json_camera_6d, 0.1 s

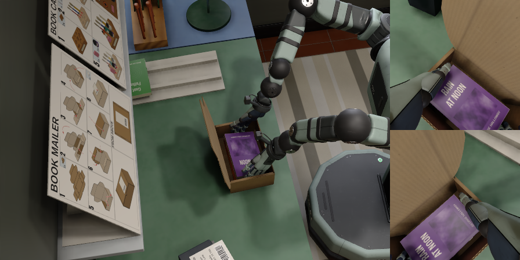R 173 28 1854, -12 99 0, -44 -6 90, 21, tips 47 87 63, 22 121 81, 8 120 94, -14 118 86. L 184 82 1817, -42 -26 87, 20 -96 -19, 22, tips 46 -87 63, 23 -120 82, 4 -123 92, -16 -118 85. Base. Camera 1653, -7 -55 -83
{"right": {"position": [0.173, 0.028, 1.854], "rotation": [-0.890, -0.107, -0.444, -0.440, -0.059, 0.896], "gripper": 0.021, "thumb": [0.047, 0.087, 0.063], "index": [0.022, 0.121, 0.081], "middle": [0.008, 0.120, 0.094], "ring": [-0.014, 0.118, 0.086]}, "left": {"position": [0.184, 0.082, 1.817], "rotation": [-0.888, -0.093, -0.451, 0.199, -0.961, -0.192], "gripper": 0.022, "thumb": [0.046, -0.087, 0.063], "index": [0.023, -0.120, 0.082], "middle": [0.004, -0.123, 0.092], "ring": [-0.016, -0.118, 0.085]}, "base": [0.000, 0.000, 0.000]}

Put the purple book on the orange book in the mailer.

{"right": {"position": [0.172, 0.029, 1.853], "rotation": [-0.890, -0.108, -0.443, -0.441, -0.049, 0.896], "gripper": 0.019, "thumb": [0.047, 0.087, 0.063], "index": [0.023, 0.121, 0.081], "middle": [0.007, 0.116, 0.096], "ring": [-0.014, 0.122, 0.082]}, "left": {"position": [0.184, 0.080, 1.818], "rotation": [-0.887, -0.090, -0.453, 0.199, -0.959, -0.200], "gripper": 0.021, "thumb": [0.046, -0.087, 0.063], "index": [0.023, -0.121, 0.081], "middle": [0.005, -0.121, 0.094], "ring": [-0.015, -0.121, 0.083]}, "base": [0.000, 0.000, 0.000]}
